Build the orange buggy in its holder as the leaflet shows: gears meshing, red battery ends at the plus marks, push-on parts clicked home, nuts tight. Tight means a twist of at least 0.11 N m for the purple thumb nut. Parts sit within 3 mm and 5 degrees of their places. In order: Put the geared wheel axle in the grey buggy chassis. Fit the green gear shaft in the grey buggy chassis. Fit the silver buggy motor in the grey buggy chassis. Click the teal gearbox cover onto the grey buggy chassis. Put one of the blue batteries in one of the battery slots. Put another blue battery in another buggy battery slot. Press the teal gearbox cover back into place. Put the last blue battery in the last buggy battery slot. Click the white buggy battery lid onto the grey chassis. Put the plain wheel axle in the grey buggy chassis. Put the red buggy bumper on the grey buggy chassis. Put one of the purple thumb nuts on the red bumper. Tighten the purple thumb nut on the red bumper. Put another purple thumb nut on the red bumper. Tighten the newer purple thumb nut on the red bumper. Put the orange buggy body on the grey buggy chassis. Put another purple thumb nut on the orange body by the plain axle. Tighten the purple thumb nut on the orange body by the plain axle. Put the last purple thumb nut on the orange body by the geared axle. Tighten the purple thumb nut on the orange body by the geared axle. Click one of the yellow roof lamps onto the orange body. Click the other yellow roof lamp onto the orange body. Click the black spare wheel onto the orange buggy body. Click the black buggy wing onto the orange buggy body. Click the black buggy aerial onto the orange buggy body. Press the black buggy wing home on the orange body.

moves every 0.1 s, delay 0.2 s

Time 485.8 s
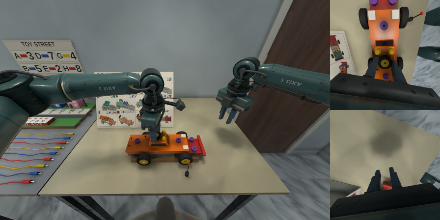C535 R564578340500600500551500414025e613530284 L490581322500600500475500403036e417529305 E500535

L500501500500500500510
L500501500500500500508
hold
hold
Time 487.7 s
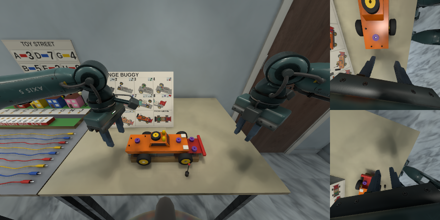C535 R564571310500600501551501414025e625530267 L450575313500600500476500403053e380530279 E500535

L475508495
L489506498
hold
hold
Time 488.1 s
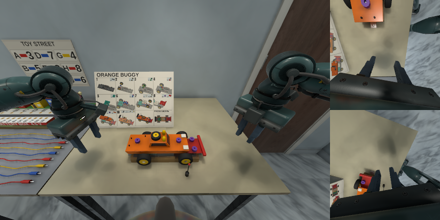C535 R564571310500600500551500414025e624530267 L435578309500600500476500403053e373534268 E500535

L500500500500499500500
hold
hold
hold
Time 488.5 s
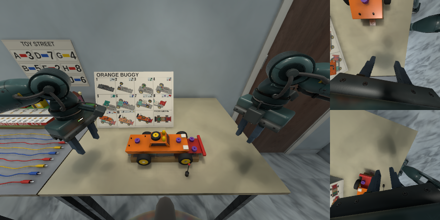C535 R564571310500600500551500414025e624530267 L434578309500600500476500403053e373534268 E500535

B500499500
B499497500
B499495500
B499493500
B499491500
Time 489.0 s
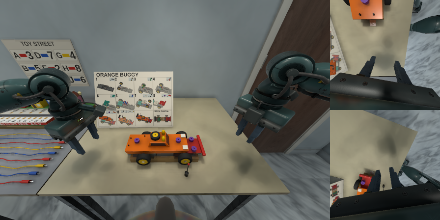C535 R564571310500600500551500414025e624530267 L434578309500600500476500403053e373534268 E500535

B498490500
B497488500
B497486500
B497483500
